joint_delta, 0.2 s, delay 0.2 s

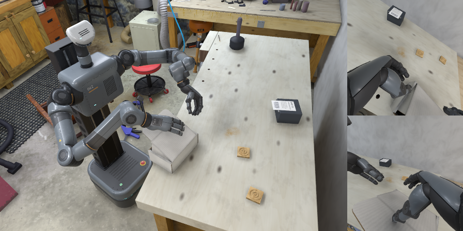R joints 51 40 -30 113 59 -70 52, 597 12 173, -4 52 -85, 93 33 16, 86, tips 18 -5 123, 28 98 125, 6 98 125, -17 98 121. L joints 48 68 -25 106 -113 76 -58, 614 162 157, 41 -71 -57, -50 -70 51, 21, tips 17 -28 123, 25 -65 125, 6 -65 125, -14 -65 121. Torso joints 573. Base. Camera 1124 -550 984, -48 53 -70, 78 62 -6

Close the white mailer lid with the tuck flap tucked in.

R463516479536464522514501t499500500i500500500m500500500r500500500 L592347436228551421175499t500499500i500500501m500500500r500500500 B500500500
